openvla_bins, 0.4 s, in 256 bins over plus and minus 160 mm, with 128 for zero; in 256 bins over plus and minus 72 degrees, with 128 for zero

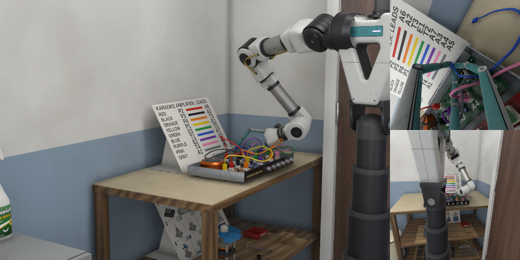R 197 81 2503, -77 30 56, 32 95 -7, 5, tips 0 -18 199, 5 1 200, -3 1 200. Base. Camera 1345, 0 -99 -15

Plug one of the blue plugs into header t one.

129 118 127 128 128 128 14 128 128 128 128 128 128 128 128 128 128 128 128
